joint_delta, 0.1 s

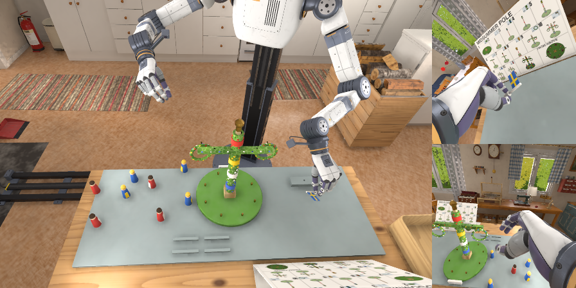R joints 43 52 -42 100 83 -36 18, 616 -160 395, 12 66 -74, 91 23 34, 36, tips 15 21 125, 24 72 125, 7 72 126, -10 40 66, -21 39 59. L joints 15 39 -25 93 -5 -72 74, 577 419 165, 17 15 -97, -69 -69 -23, 2, tips 15 -33 125, 16 -56 126, 7 -44 67, -10 -42 60, -21 -40 54. Torso joints 914. Base. Camera 1176 273 891, -63 -27 -72, -43 90 4

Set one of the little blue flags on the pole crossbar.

R500500500500500500500499t500500500i500500500m500500500r500500500l500501499 L481477523546454477569498t501493498i501506498m500500499r500500500l501500501 B500500500
